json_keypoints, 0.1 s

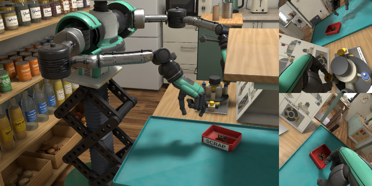R 533 -327 103, 1 -1 -100, 100 5 1, 24, tips 15 19 125, 15 75 125, 6 43 74, -10 40 66, -21 39 59. L 618 13 99, 1 1 -100, -43 90 0, 9, tips 16 -29 124, 15 -63 125, 7 -45 63, -10 -43 56, -22 -42 50. Base. Camera 685 -1207 558, -33 86 -39, 94 34 -5
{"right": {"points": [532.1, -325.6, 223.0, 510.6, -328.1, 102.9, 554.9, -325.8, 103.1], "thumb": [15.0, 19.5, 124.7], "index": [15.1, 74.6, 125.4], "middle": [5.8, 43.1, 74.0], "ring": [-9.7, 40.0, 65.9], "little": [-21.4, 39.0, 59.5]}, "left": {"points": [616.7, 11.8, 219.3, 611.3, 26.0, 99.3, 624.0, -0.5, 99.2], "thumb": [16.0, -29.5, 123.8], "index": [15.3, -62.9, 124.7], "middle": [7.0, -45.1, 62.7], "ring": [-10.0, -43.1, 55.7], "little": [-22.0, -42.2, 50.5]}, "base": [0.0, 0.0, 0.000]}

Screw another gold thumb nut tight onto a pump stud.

{"right": {"points": [532.4, -325.9, 222.5, 510.9, -328.4, 102.4, 555.2, -326.1, 102.6], "thumb": [14.9, 19.8, 124.7], "index": [14.9, 74.6, 125.7], "middle": [5.7, 43.2, 73.8], "ring": [-9.7, 39.9, 65.9], "little": [-21.3, 39.1, 59.6]}, "left": {"points": [617.6, 14.0, 214.5, 617.1, 24.7, 94.6, 618.5, 4.7, 94.5], "thumb": [16.1, -42.0, 120.3], "index": [17.2, -51.1, 121.2], "middle": [6.9, -44.6, 62.7], "ring": [-10.3, -42.4, 56.0], "little": [-21.5, -41.7, 50.8]}}
